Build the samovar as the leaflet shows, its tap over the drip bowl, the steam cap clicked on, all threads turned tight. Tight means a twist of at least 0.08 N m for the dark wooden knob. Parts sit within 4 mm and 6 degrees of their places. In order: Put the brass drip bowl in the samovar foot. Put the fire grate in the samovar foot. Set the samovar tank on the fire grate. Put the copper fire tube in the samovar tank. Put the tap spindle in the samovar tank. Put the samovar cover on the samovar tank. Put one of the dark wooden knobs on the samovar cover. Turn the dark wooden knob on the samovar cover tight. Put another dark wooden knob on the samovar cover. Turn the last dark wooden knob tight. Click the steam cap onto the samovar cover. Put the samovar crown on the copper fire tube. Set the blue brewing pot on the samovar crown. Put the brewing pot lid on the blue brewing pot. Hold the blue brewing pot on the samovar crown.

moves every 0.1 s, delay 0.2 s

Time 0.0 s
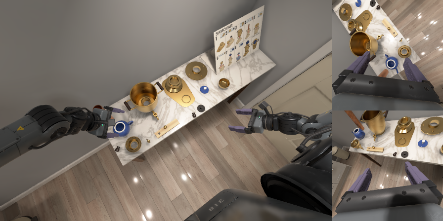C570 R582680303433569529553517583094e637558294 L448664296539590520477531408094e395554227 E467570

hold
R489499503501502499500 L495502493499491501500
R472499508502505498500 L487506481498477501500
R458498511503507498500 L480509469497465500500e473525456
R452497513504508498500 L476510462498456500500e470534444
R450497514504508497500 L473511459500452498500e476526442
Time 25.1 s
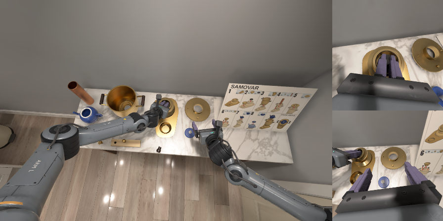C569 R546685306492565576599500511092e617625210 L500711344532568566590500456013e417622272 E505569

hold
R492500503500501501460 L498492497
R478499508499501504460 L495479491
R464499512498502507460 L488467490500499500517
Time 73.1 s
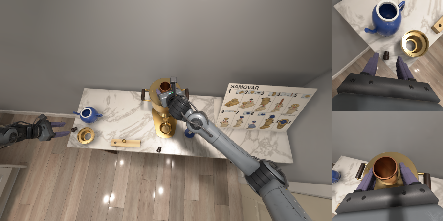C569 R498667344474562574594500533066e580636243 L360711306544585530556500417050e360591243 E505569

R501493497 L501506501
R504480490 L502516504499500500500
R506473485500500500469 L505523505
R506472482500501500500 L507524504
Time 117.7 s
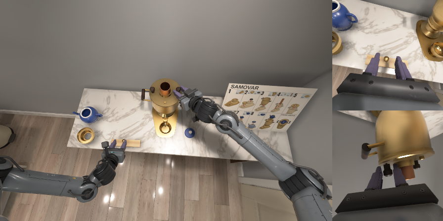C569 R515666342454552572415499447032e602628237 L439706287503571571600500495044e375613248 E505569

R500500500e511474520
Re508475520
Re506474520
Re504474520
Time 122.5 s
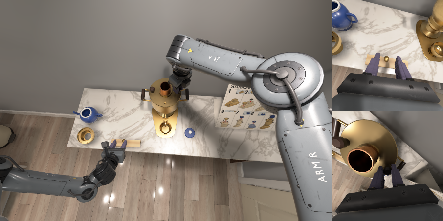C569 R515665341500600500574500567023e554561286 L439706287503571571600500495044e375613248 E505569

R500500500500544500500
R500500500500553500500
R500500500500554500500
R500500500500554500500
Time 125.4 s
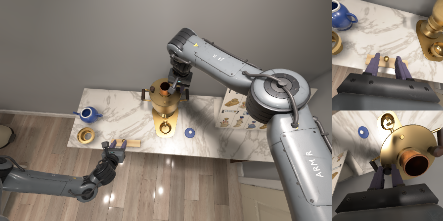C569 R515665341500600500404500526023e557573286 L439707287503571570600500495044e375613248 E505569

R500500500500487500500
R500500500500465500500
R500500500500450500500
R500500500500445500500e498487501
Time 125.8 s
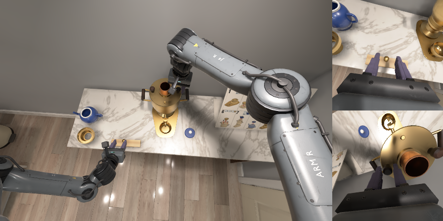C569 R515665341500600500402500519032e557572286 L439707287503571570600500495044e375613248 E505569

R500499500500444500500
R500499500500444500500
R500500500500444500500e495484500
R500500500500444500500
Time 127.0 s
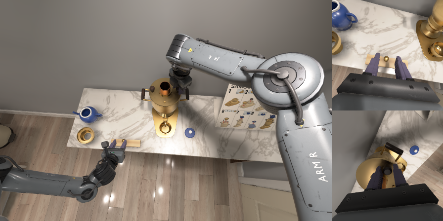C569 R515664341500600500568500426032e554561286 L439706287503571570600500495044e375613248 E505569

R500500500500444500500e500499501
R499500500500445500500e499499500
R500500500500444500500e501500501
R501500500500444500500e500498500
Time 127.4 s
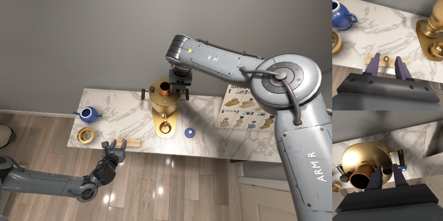C569 R515665341500600500600500502032e554562286 L439706287503571571600500495044e375613248 E505569

R500500500500444500500e500499501
R499500500500444500500e500500501
R500500500500445500500e501502500
R501500500500444500500e502501501
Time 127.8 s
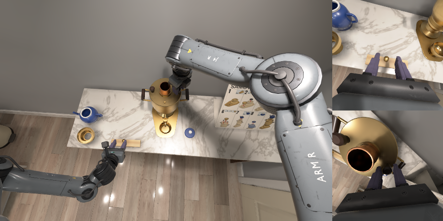C569 R515665341500600500564500577032e554562286 L439706287503571571600500495044e375613248 E505569

R501500500500444500500e502500501
R500499500500444500500
R500500500500457500468e498495500
R499500500500480500500
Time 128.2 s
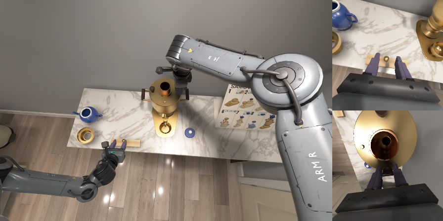C569 R515665341500600500485500599032e554561286 L439706287503571570600500495044e375613248 E505569

R500500500500495500500
R500500500
hold
hold
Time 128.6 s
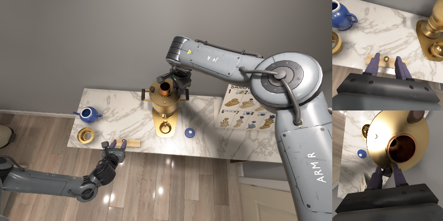C569 R515665341500600500448500585032e553560286 L439706287503571571600500495044e375613248 E505569

hold
hold
R500500500500513500500
R500500500500536500500
R500500500500551500500
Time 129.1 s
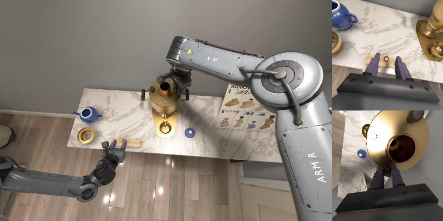C569 R515665341500600500448500585024e553560286 L439706287503571570600500495044e375613248 E505569

R500500501500556500500
R500500501500556500500
R500500500500556500500
R500500500500556501500
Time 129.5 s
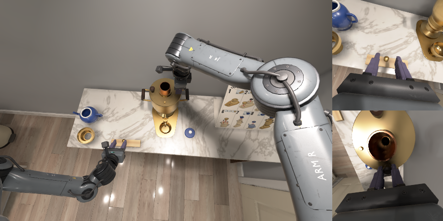C569 R515665341500600500513500599024e555565286 L439706287503571570600500495044e375613248 E505569

R500500500500557501500e503508501
R500500501500557500500
R500500501500556500500e499502500
R500500500500556500500e500497499
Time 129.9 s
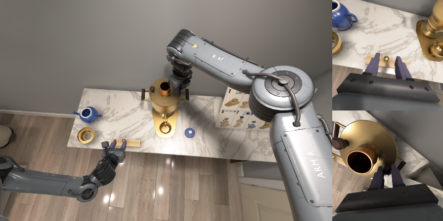C569 R515665341500600500584500555024e557570286 L439707287503571570600500495044e375613248 E505569

R500500500500556500500e499498500
R500500500500557501500e501501501
R500500501500556501500e501502501
R500500501500556501500e501500501
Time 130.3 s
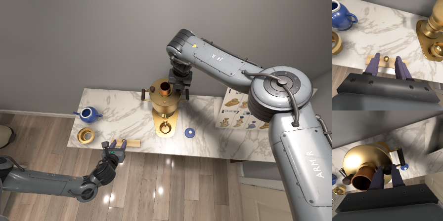C569 R515665341500600500596500473024e556571286 L439706287503571570600500495044e375613248 E505569

R500500501500557500500e499499499
R500500501500557500500e499501499
R500500501500557500500e500501499
R500500500500557500500e500500500
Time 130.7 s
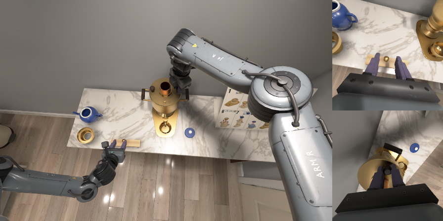C569 R515665342500600500543500410024e556571286 L439706287503571570600500495044e375613248 E505569

R500500500500556500500e500499500
R500500500500556501500e502499501
R500500501500556500500e500500499
R500500501500557500500e499501500
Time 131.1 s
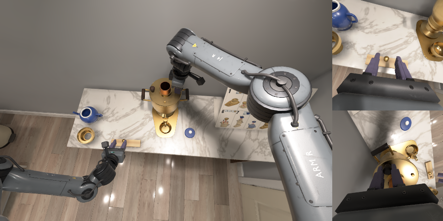C569 R515665342500600500469500405024e556571286 L439706287503571570600500495044e375613248 E505569

R500500501500557500500e500501499
R500500501500557500500
R500500501500556500500e501507498
R500500500500543500500
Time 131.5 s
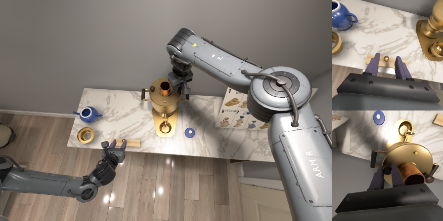C569 R515665342500600500404500471024e556571286 L439706287503571570600500495044e375613248 E505569

R500500500500521500500
hold
hold
R500500500500500500510
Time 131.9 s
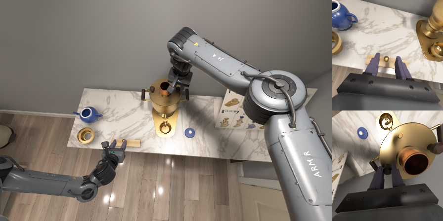C569 R515665342500600500405500531024e556574286 L439706287503571571600500495044e375613248 E505569

R500500500500500500508
hold
hold
hold
hold
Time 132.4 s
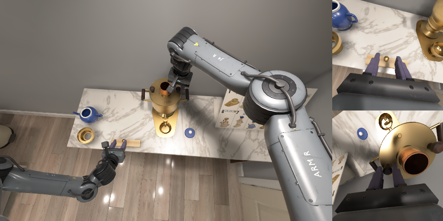C569 R515665342500600500405500532028e556574286 L439706287503571570600500495044e375613248 E505569

R500500500500496500500
R500500500500476500500
R500500500500455500500
R500500500500446500500
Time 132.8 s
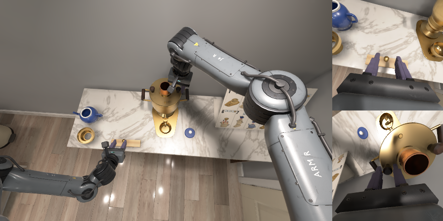C569 R515665342500600500405500530032e556574286 L439706287503571570600500495044e375613248 E505569

R500500500500444500500e498486501
R500500500500444500500
R500500500500444500500
R500500500500444500500
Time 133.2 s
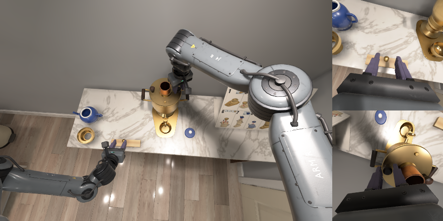C569 R515665342500600500415500447032e555569286 L439706287503571570600500495044e375613248 E505569

R500499500501444500500e497482499
R500500500500444500500e497488501
R500500500500444500500e499498500
R500500500500444500500e500501500
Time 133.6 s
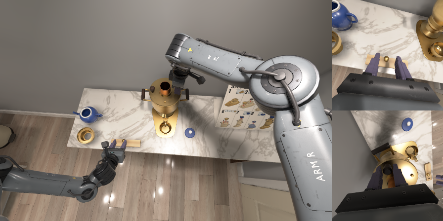C569 R515665342500600500485500401032e554563286 L439706287503571570600500495044e375613248 E505569

R501500500500444500500e499497500
R500500500500444500500e500500501
R500500500501444500500e503502500
R500500500501444500500e503501500
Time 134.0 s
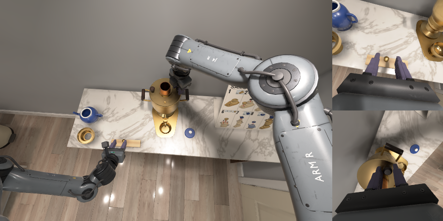C569 R515665342500600500564500423032e553562286 L439707287503571571600500495044e375613248 E505569

R500500500500444500500e499499499
R500500500500444500500e499497500
R499499501500444500500e498498501
R500500500500444500500e500499501
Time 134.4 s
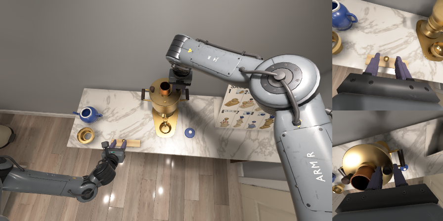C569 R515665342500600500599500487032e554562286 L439706287503571570600500495044e375613248 E505569

R500501499500444500500e501500501
R501500500500444500500e501501501
R500500500500444500500e501502501
R500500500500445500500e501502501
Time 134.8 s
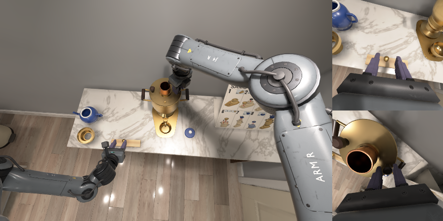C569 R515665342500600500567500574032e553562286 L439706287503571570600500495044e375613248 E505569

R500500500500444500500e499500500
R500500500501444500500
R500500500501448500468e498492499
R500500500500468500500
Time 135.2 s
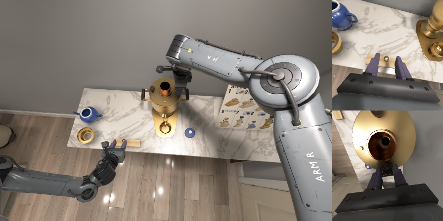C569 R515665342500600500499500600032e553562286 L439706287503571570600500495044e375613248 E505569

R500499500500489500500
hold
R500500500
hold
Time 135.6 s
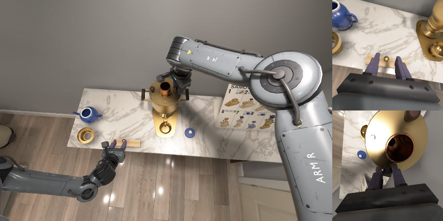C569 R515665342500600501451499587024e553560286 L439706287503571570600500495044e375613248 E505569

R500501500500504500500
R500501500500524500500
R500501501500545500500
R500501501500555500500
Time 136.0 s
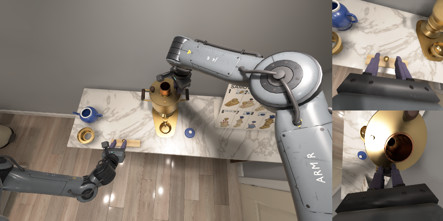C569 R515665342500600501458499591023e553560286 L439706287503571570600500495044e375613248 E505569

R500501500500556500500
R500501500500557501500
R500501500500557501500
R500501500499556500500
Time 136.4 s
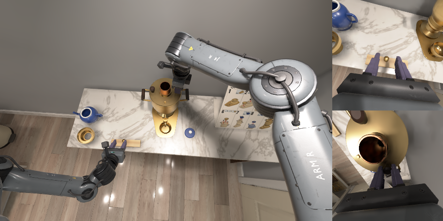C569 R515665342500600501526499596023e555565286 L439706287503571570600500495044e375613248 E505569

R500501500499556500500
R500501500500557501500e502505501
R500501500500557501500e502499501
R500501500500556500500e499499500
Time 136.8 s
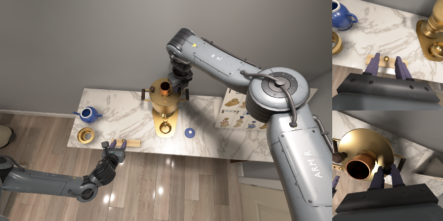C569 R515665342500600500595500533023e555571286 L439706287503571571600500495044e375613248 E505569

R500501500500556500500e499500500
R500501501500557500500e499501499
R500501501500556500500e499501499
R500501501500556500500e499500499
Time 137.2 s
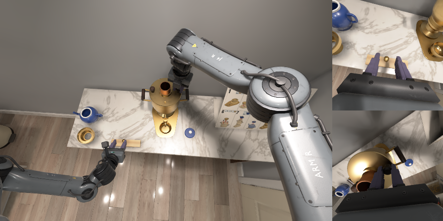C569 R515665342500600500586500450023e556571286 L439706287503571571600500495044e375613248 E505569

R500500501500557500500e499500499
R500500501500557501500e502502500
R500501501500556500500e500501499
R500501501500556500500e499501500
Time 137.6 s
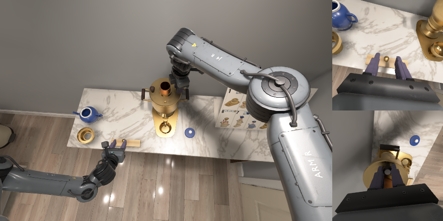C569 R515665342500600500518500402023e555571286 L439706287503571570600500495044e375613248 E505569

R500501501500557500500e499500499
R500501501500557500500e499499499
R500500501500556500500e500501499
R500500501500557500500e500501499
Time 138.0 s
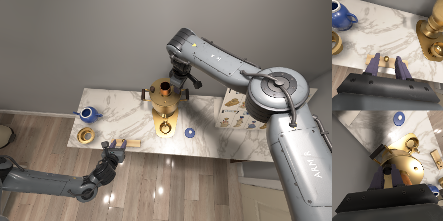C569 R515665342500600500437500422023e555571286 L439706287503571571600500495044e375613248 E505569

R500500501500557500500e500500499
R500500501500556500500
R500501501500552500500e500507499
R500500500500533500500
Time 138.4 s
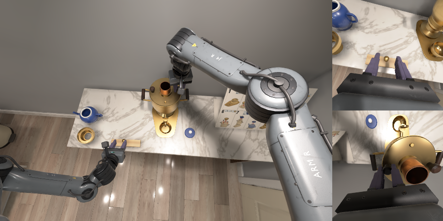C569 R515665342500600500401500486023e555572286 L439706287503571570600500495044e375613248 E505569

hold
R500500500500502500500
hold
hold
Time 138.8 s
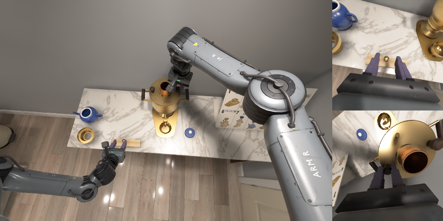C569 R515665342500600500406500535023e555573286 L439706287503571570600500495044e375613248 E505569

R500500500500499500510
R500500500500500500509
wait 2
R500500500500496500500
R500500500500476500500
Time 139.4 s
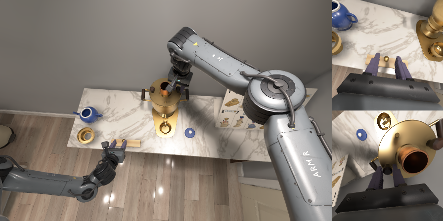C569 R515665342500600500407500536033e555574286 L439706287503571570600500495044e375613248 E505569

R500500501500454500500
R499500501500445500500
R499500499500444500500e498485501
R500500499500444500500
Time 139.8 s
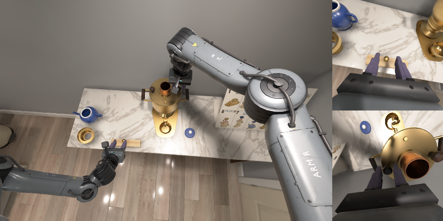C569 R515665343500600500400500501032e555572286 L439706287503571570600500495044e375613248 E505569

R501500500500444500500
R500500500500443500500
R500500500500443500500
R500500500500443500500e498493501
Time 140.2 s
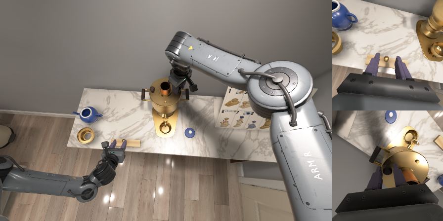C569 R515665342500600500434500425032e554566286 L439706287503571570600500495044e375613248 E505569

R500500500500444500500e500499501
R500500500500444500500e501500501
R500500500500444500500e500499501
R500499501500444500500e500499501
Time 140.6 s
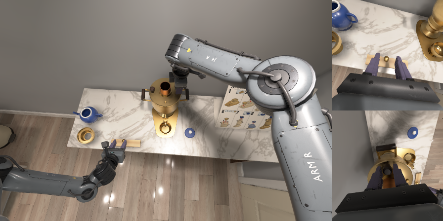C569 R515665342500600500514500401032e553563286 L439706287503571570600500495044e375613248 E505569

R500500501500443500500e500499501
R500501499500443500500e500499501
R500500500500444500500e502499500
R500500501500443500500e502501500 Le501500499
